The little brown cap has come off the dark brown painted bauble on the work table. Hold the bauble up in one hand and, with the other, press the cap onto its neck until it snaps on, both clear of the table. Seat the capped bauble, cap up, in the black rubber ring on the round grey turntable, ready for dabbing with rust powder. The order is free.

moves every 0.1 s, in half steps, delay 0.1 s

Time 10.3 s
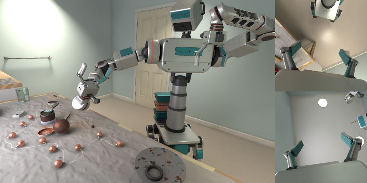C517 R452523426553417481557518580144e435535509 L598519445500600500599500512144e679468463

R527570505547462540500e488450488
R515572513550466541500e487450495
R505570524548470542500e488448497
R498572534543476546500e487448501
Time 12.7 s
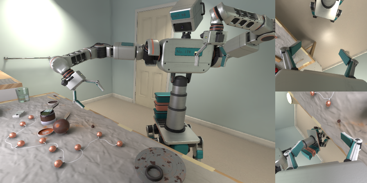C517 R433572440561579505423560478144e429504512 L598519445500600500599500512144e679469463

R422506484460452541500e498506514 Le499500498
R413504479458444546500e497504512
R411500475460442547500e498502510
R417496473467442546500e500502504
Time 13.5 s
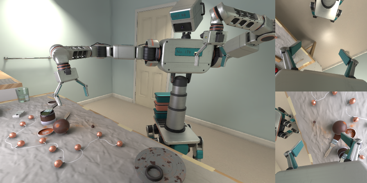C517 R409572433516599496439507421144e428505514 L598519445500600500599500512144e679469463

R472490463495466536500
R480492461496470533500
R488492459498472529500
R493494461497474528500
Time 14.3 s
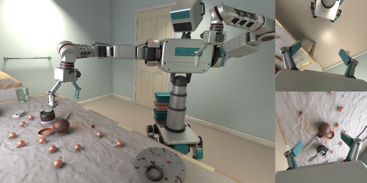C517 R405569420484598493469488406144e429504508 L598519445500600500599500512144e679468463

R505500478499488512500
R505500482500490509500
R505498487499494507500
hold
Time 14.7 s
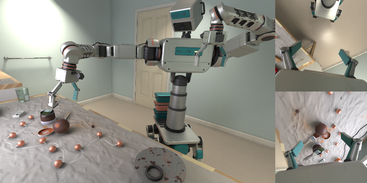C517 R406569416478597492476486404144e430504506 L598519445500600500599500512144e679468463

hold
hold
R497512499500500500495
R495526498502500499483
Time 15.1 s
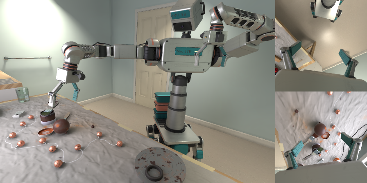C517 R406569416477597491476486404144e430504506 L598519445500600500599500512144e679468463

R489550494
R483572492503500496477
R479594492503500496500
R478604490503500496488
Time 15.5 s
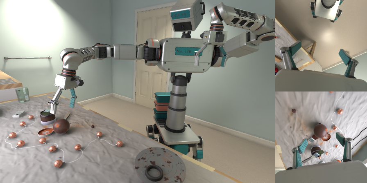C517 R403581415479598493476488404113e431506502 L598519445500600500599500512144e679468463

R479604492
R481594493499500498496
R484576494 L496502497498502501500
R488560497 L491506495496506500500
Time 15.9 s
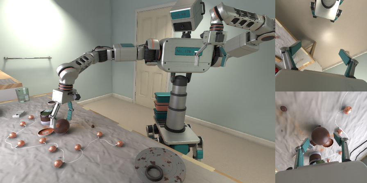C517 R400598414480598494475489404100e433511496 L598519445499600500599501512144e679468463

R492540497 L482512491491514500500
R495524498 L474518486487520501496
L465522481481526502500
R498504501500500500473 L459528477478530504494
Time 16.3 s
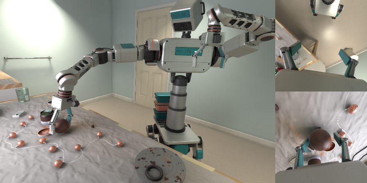C517 R399603413480598493475489404100e434513495 L594522443499600493600502502140e677469462

L452530474473534504500
R500500500 L450532473471536505497
R500490500 L447532472471538505500
R502478499 L449532471471538505500
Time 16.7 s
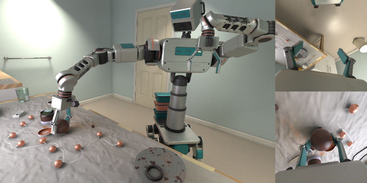C517 R399603413480598494475489404078e434513495 L587526438494598480599502483135e674471461

R508462498502500499500 L449532471471538505500
R519452498504502498494 L449534471471538505496e488530488
R538444496505504497500 L447532472471538505500e490534487
R559442494509506496500 L447532472471538505497
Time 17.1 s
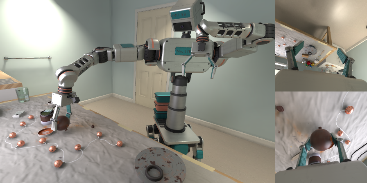C517 R402595413481598495474490404078e433510496 L576533433484592464591499458131e671476459

R583448492513508494500 L447532472471536505500
R602458492515510491500 L447532472471536505500
R617468490519512489500 L448532474471538505500
R625474488519514489500 L448532474471538505495
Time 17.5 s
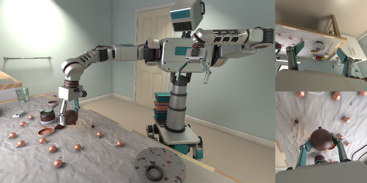C517 R415588412485599502470497405078e434509494 L568538428475585455581493442128e669480458

R629478488521514488500 L448532474471538505500
R629478488519514489500 L447532472471538505500e497524495
R629478488521514488500e532494441 L448532474472538506500e496516495
R629476488518514487500 L448532474472538506496e493504499
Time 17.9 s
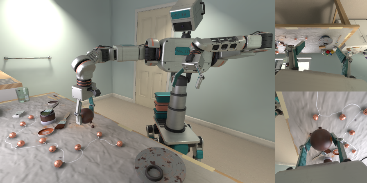C517 R440583410493598516461512409078e439509483 L558544423460575447564482425123e668486456

R629476488518514487500 L448532474471538505500
R628476491519514489500 L448532474471538505497e489518496
R628478491521512488500 L448532474471538505500
R629478488521512488500 L448532474471538505500
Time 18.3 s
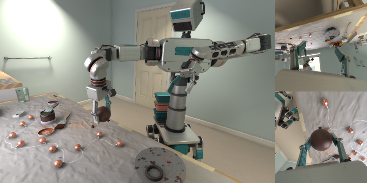C517 R460580408500597526456523413078e444508475 L549549419447566446548471417116e666487456

R629476488518514487500 L448532474471538505500
R629478488518514487500 L448532474471538505496
R629476488518514487500 L448530474473536504500
R629476488519514489500 L451530474474534506500
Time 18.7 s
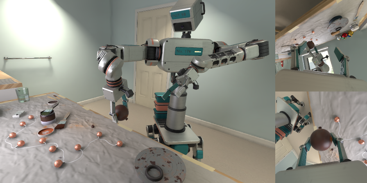C517 R486575406511592538451538422078e456509462 L539556414433555450527456415112e664497454

R627476487519514489500 L459526477478530504500
R621478490517512490500 L467522482480526505500
R606480490515510491500 L476514487486520502500
R587484493512508492500 L483510492490512502500
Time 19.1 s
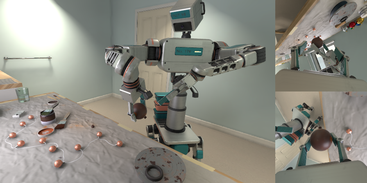C517 R507571404519586547448549430078e467509453 L533560411424547456514446417112e662504454

R564488495508508494500 L491504495
R543492498506506495500 L495504498498502501500
R522496499 L499500498
hold
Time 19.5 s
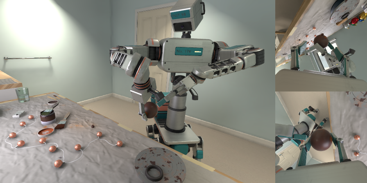C517 R516570403523584550447554434078e471510450 L531560410422546457512444418112e661506454

R502500499
hold
hold
L491502495500500500497
L481506491500498500500
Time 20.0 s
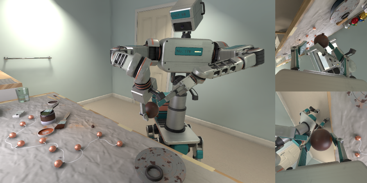C517 R516569403524583550447554435078e472510449 L531560410422546457512444418112e661506454

L465514486
L452522478500496500491
L445528473
L444530469
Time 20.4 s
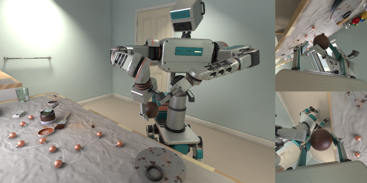C517 R516570403524583550447554435078e472510449 L525563407423546456513444418102e655507454

L452526472
L461522478
L474516486
L484510490
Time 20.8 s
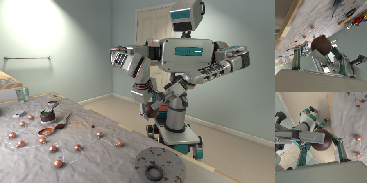C517 R516570403524583550447554435078e472510449 L517568403423546456513444418102e644510456

L491504495
hold
hold
L500498500500500500469
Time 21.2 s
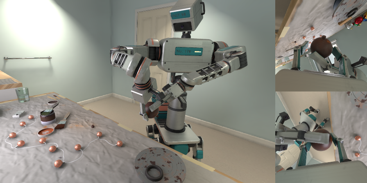C517 R516570403524583550447554435078e472510449 L515569402423546456513444418102e641511457

hold
hold
hold
hold
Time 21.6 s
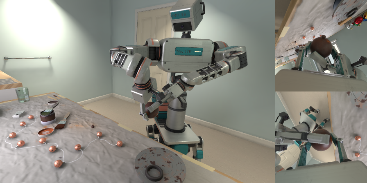C517 R516570403524583550447554435078e472510449 L515568402423546456514444418078e641511457

hold
R500500500500500500522
L500500500500500500490
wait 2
R499496498
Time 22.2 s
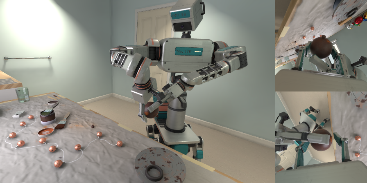C517 R516570403524583550447554435100e472510449 L515568402423546456513444418078e641511457

R497488493
R492474484
R486460475
R476450472497498499497 L502500499503498501500
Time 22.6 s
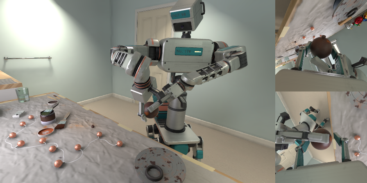C517 R516568402524583550447554435100e473509449 L515568402423546456513444418078e641511457

R462450476494496501500 L502500499505498502500
R445460486490494502493 L505498496509494505500
R428480501486492504500 L506496493515492508500
R414502518485490505493 L510494489521486512500
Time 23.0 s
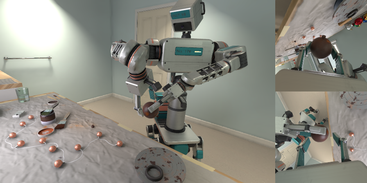C517 R510559397523585548448552432093e474502448 L516568401423546456515446417078e641511457

R403522534480486505500 L510494484527484516500
R397536544478486506493e403522572 L514492482532480516500
R393544550478484506500 L514492482535478519500
R391546551478484506493 L516490482537478518500
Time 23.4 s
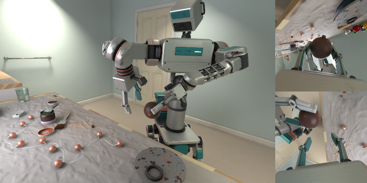C517 R494562402517590539452543423080e460502458 L517567399423546456527461412078e643512456

R392546553478484506500 L516492482536478521500
R392546553477484507493 L517490479535478519500e514514498
R392546553477484507500 L516492482536478521500e514516498
R391546551477484507492 L515492480538478520500e511512499
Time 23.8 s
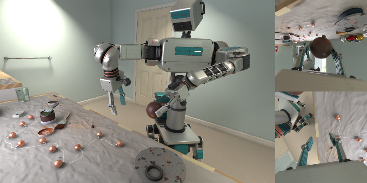C517 R472571412510596526460528413066e442507479 L521566395424547456544488411078e646513456

R391546551478486506500 L516490482536478521500
R391546551478486506493 L515490480537478518500
R394548552478486506500 L518492481535478519500
R400550546478486506496 L515490480535478519500
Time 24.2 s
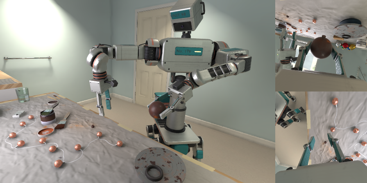C517 R453579421504599513467514407052e433507497 L523564392424548456556514418078e648515456

R411556541480486505500 L516490482536476521500
R427558534485490505500 L515490480538476520500
R446556527488492503500 L515492480538478520500
R464550517 L515492480535478519500
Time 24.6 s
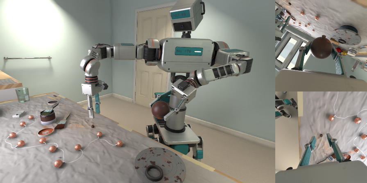C517 R438589428501600502474502403048e429505509 L526562388424549457563538433078e649517456

R482538508 L516492482535478519500
R493526503498498501497 L518490481535478519500
R498514501 L518490481538478520500
L516490482538478520500
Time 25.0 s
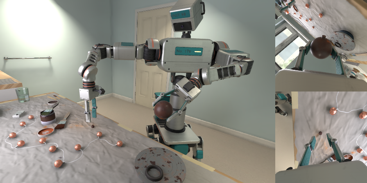C517 R435595430500600500475500403048e429506510 L528561386425550457566556449078e650518456

L514490482538476520500
L515492480535476519500
L515492480535478519500
L515492480536478521500
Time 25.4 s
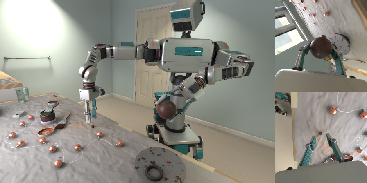C517 R435596430500600500476500403045e429506511 L531559382424551458563574477078e651520456

L515490480536478521500
L514490482536478521500
L516490482535478519500
L516490482537478518500
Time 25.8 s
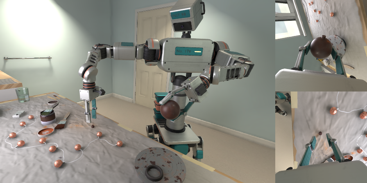C517 R435596430500600500476500403045e429506511 L534558379424550459555583499078e651521456

L515490480537476518500
L515490480538476520500
L514490482536476521500
L516492482536478521500
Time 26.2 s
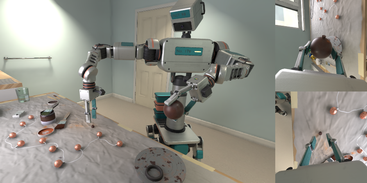C517 R435596430500600500476500403045e429506511 L537556375424551460542586529078e650521457

L516492482535478519500
L515492480537478518500
L515490480535478519500
L515490480536478521500
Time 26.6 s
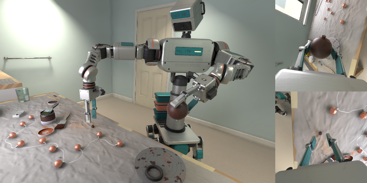C517 R435596430500600500476500403045e429506511 L539554372423551461527581552078e650521457

L518490481536476521500
L518490481535478519500
L516490482535478519500
L514492482532480516500
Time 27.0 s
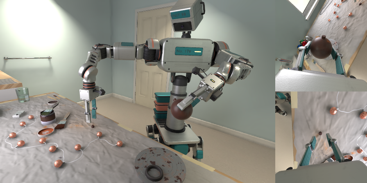C517 R435596430500600500476500403045e429506511 L542553369422550462511571569078e649521457

L510494484529482515500
L507494488521486512500
L505496491515490508500
L503498496509494505500
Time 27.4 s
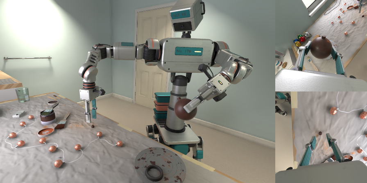C517 R435596430500600500476500403045e429506511 L544551366422549462496557582078e648520457

hold
hold
hold
R500506500500500500497
R501512502500500500492
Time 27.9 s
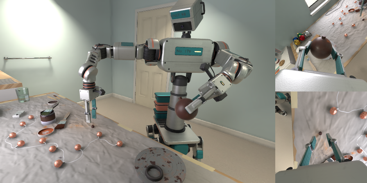C517 R435596430500600500476500403045e429506511 L544551366422549462493554584078e648520457

R501524502
R502532504500500500494
R504540503
R504542503
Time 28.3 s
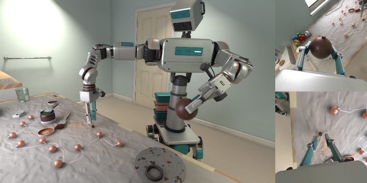C517 R435600430500600500476500403031e429506509 L544551366422549462493554584078e648520457

R501538502
R500530500
R500520500
R500512500
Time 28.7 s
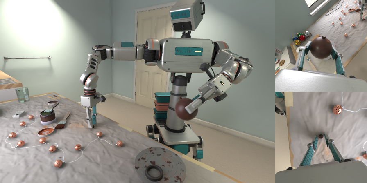C517 R435606431500600500476500403031e429508508 L544551366422549462493554584078e648520457

R500506500
hold
hold
R500500500500500500478
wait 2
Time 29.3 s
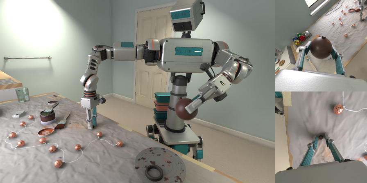C517 R435607431500600500476500403031e430508508 L544551366422549462493554584078e648520457

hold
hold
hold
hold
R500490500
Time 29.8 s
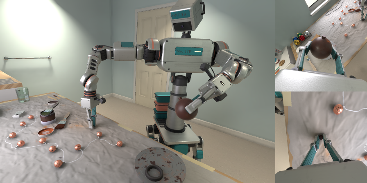C517 R435607431500600500476500403016e430508508 L544551366422549462493554584078e648520457

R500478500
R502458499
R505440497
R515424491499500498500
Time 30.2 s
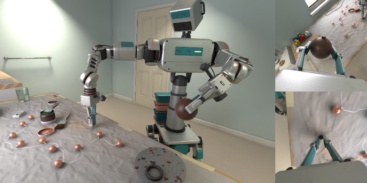C517 R436601430500600500476500403017e429506510 L544551366422549462493554584078e648520457

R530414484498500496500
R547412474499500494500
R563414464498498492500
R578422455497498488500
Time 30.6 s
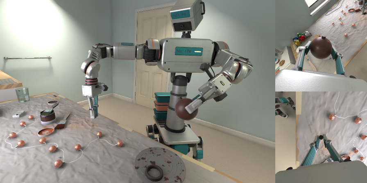C517 R443586427503600498476499403018e429505510 L544551366422549462493554584078e648520457

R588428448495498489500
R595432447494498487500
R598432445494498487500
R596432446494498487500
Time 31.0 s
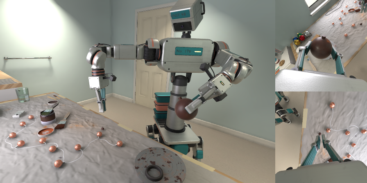C517 R459574417510599495477497403008e431506502 L544551366422549462493554584078e648520457

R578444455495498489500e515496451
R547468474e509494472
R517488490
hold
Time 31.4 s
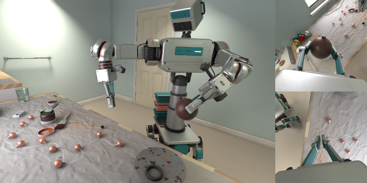C517 R469567412514599493478496403008e433505496 L544551366422549462493554584078e648520457

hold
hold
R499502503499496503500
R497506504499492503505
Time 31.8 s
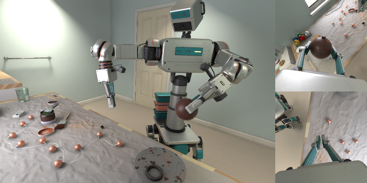C517 R469567412514599493479496402008e433505496 L544551366422549462493554584078e648520457

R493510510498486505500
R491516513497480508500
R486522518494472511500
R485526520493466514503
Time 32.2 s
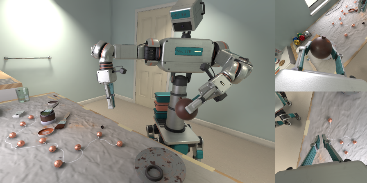C517 R467569414511599493490494401013e432505498 L544551366422549462493554584078e648520457

R484528523492462517500
R482528524493460519503
R481530525493458519500
R481530525492458517503
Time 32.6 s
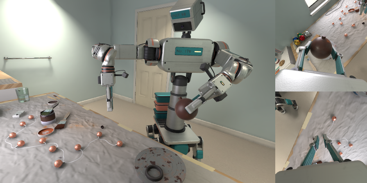C517 R465573417503599490511490401019e431505501 L544551366422549462493554584078e648520457

R481532526492458517500
R483530525491458518503
R482530524491458519500
R482530524492458517504
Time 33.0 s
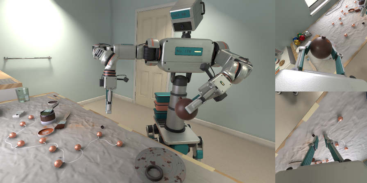C517 R461579422495599484540487409025e429505508 L544551366422549462493554584078e648520457

R481530525492460517500
R481532525492460517503
R482530524493458519500
R482530524493458519503
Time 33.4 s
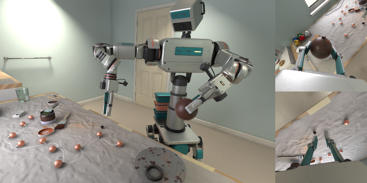C517 R458585426489597478563489423032e428504515 L544551366422549462493554584078e648520457

R482530524492458517500
R483530525492460517503
R483530525492460517500
R484528523492460517500
